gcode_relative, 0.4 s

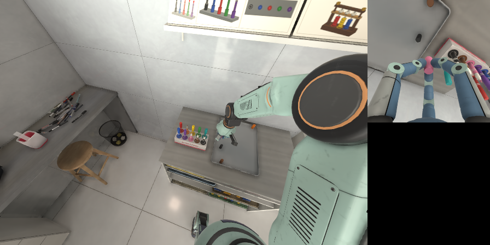R 458 140 172, 12 4 -99, -3 100 4, 12, tips 0 -14 146, 12 6 146, -13 8 146. Base. Camera 41 233 787, 58 19 -79, 31 -95 0

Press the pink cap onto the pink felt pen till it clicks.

G91 G1 X-6.9 Y106.7 Z23.4 A-2.0 B4.3 C12.6 S0.0
